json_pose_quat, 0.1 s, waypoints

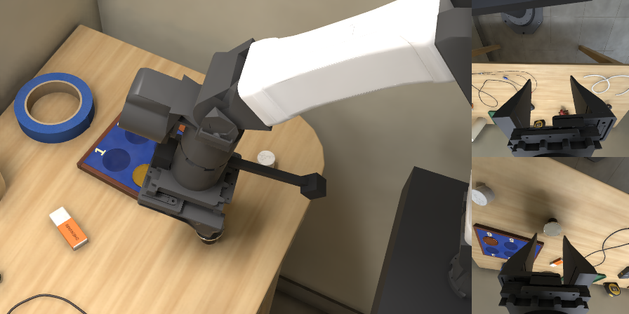R 389 -267 59, 23 2 -97, -12 99 -1, 50. L 309 301 194, 0 -2 -100, 0 100 -2, 75. Camera 261 104 790, 15 -53 -84, -94 -34 5
{"right": {"position": [0.389, -0.267, 0.059], "rotation": [0.118, -0.061, 0.991, 0.005], "gripper": 0.050}, "left": {"position": [0.309, 0.301, 0.194], "rotation": [0.002, 0.002, -1.000, 0.011], "gripper": 0.075}}

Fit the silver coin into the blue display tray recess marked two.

{"right": {"position": [0.391, -0.267, 0.058], "rotation": [0.122, -0.060, 0.991, 0.004]}}
